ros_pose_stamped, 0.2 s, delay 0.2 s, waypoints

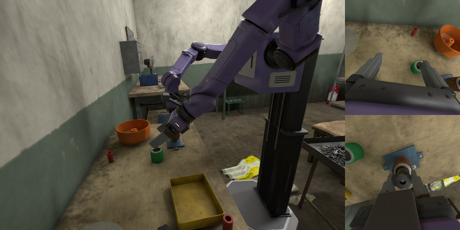R 517 83 922, 0 0 -100, -7 -100 0, 42. L 568 340 976, 75 -15 -65, -16 -99 5, 94. Camera 494 865 1246, 3 -94 -34, -100 -1 -7
right_pose: {position: {x: 0.5172, y: 0.0832, z: 0.9223}, orientation: {x: 0.999, y: -0.034, z: 0.000, w: 0.002}}
right_gripper: {position: 0.0418}
left_pose: {position: {x: 0.5685, y: 0.3395, z: 0.9763}, orientation: {x: 0.906, y: -0.063, z: 0.416, w: 0.056}}
left_gripper: {position: 0.0940}

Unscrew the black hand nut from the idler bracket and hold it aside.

right_pose: {position: {x: 0.5171, y: 0.0824, z: 0.9247}, orientation: {x: 0.977, y: 0.213, z: 0.000, w: 0.002}}
right_gripper: {position: 0.0319}
left_pose: {position: {x: 0.5483, y: 0.3351, z: 0.9496}, orientation: {x: 0.917, y: -0.037, z: 0.396, w: 0.016}}
